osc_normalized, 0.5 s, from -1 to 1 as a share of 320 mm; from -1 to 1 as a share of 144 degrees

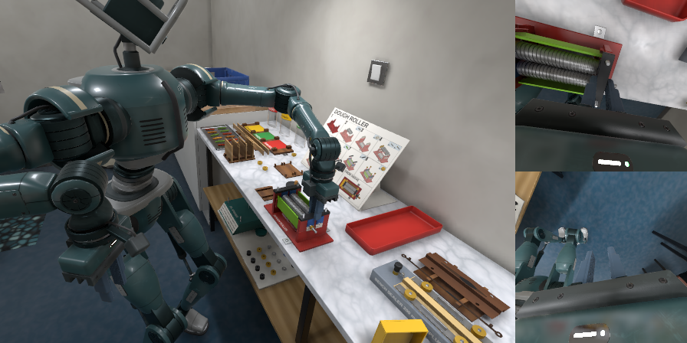R 270 -346 174, 0 1 -100, 26 -96 -1, 25. L 524 133 103, 1 0 -100, 75 -66 1, 17. Base. Camera 623 -551 597, -34 81 -48, 91 41 4

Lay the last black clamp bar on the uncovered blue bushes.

[0.000, 0.000, 0.000, 0.000, 0.000, 0.000, 0.55, 0.000, 0.000, 0.000, 0.000, 0.000, 0.000, 0.52, 0.000, 0.000, 0.000]
